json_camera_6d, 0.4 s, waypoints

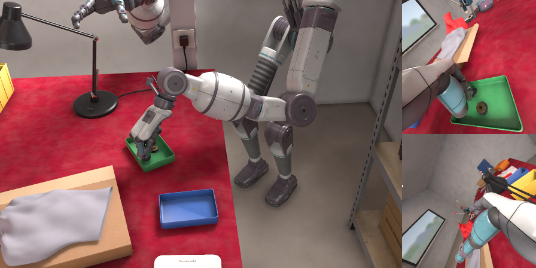R -298 -340 1328, -1 71 -71, -100 2 3, 119, tips 21 -14 152, 30 130 154, 6 130 154. L -171 63 1442, 2 78 62, 62 -50 61, 0, tips 30 -54 100, 26 -60 154, 8 -54 93. Camera 984, -3 -78 -63
{"right": {"position": [-0.298, -0.340, 1.328], "rotation": [-0.036, -0.705, -0.708, -0.999, 0.019, 0.033], "gripper": 0.119, "thumb": [0.021, -0.014, 0.152], "index": [0.030, 0.130, 0.154], "middle": [0.006, 0.130, 0.154]}, "left": {"position": [-0.171, 0.063, 1.442], "rotation": [-0.786, -0.372, 0.495, 0.618, -0.499, 0.607], "gripper": 0.000, "thumb": [0.030, -0.054, 0.100], "index": [0.026, -0.060, 0.154], "middle": [0.008, -0.054, 0.093]}}

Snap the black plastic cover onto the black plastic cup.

{"right": {"position": [-0.298, -0.340, 1.328], "rotation": [-0.037, -0.705, -0.708, -0.999, 0.020, 0.032], "gripper": 0.119, "thumb": [0.021, -0.014, 0.152], "index": [0.030, 0.130, 0.154], "middle": [0.006, 0.130, 0.155]}, "left": {"position": [-0.172, 0.056, 1.436], "rotation": [-0.786, -0.371, 0.495, 0.618, -0.500, 0.606], "gripper": 0.000, "thumb": [0.030, -0.054, 0.100], "index": [0.026, -0.060, 0.154], "middle": [0.009, -0.054, 0.093]}}
